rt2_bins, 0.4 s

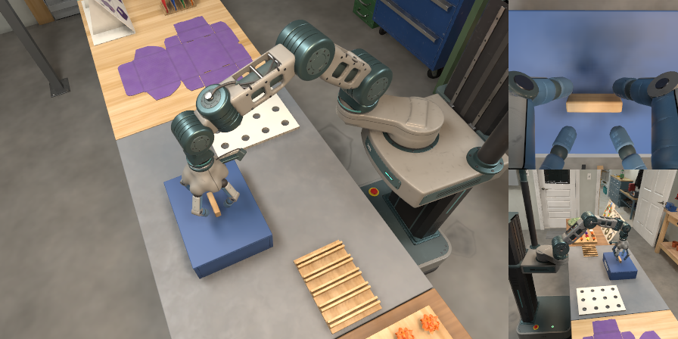R 661 6 130, 1 0 -100, 65 76 0, 67, tips 0 -44 158, 43 0 158, 0 42 158, -43 0 158. Base. Camera 662 509 931, -14 -56 -82, -94 33 -7

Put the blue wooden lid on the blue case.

0 89 125 169 128 128 128 144 128 128 128 128 128 128 128 128 128 128 128 128 128 128 128
